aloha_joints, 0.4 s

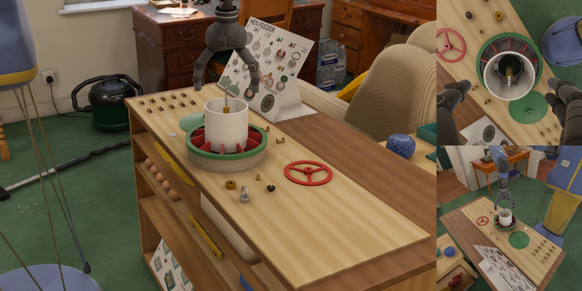R joints 112 46 -123 121 -68 4 20, 644 -265 229, 0 0 -100, -79 62 0, 136, tips 0 -80 176, 15 78 179, -15 78 178. Torso joints 783. Base. Camera 66 -1439 706, 38 81 -46, 90 -43 -1
[1.956, 0.805, -2.144, 2.117, -1.190, 0.072, 0.344, 0.89, 0.000, -0.080, 0.176, 0.015, 0.078, 0.179, -0.015, 0.078, 0.178, 0.783, 0.000, 0.000, 0.000]

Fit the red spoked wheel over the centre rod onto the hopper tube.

[1.985, 0.821, -2.132, 2.110, -1.217, 0.099, 0.341, 0.74, 0.000, -0.068, 0.176, 0.015, 0.067, 0.178, -0.015, 0.066, 0.178, 0.783, 0.000, 0.000, 0.000]
